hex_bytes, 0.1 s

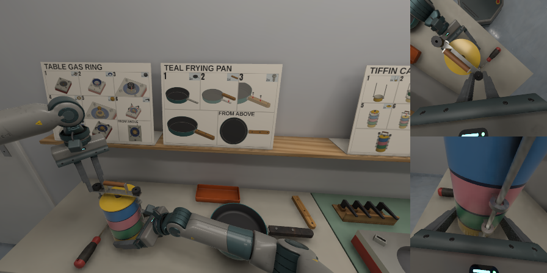R -297 637 419, -84 50 23, 27 0 96, 115. L -365 415 429, 0 100 0, -74 0 -67, 25. Base. Head 5 28. Camera 663, 0 47 88, 100 0 0

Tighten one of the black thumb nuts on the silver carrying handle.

8008008008008008002EF800800800800800800AF7800800800800800
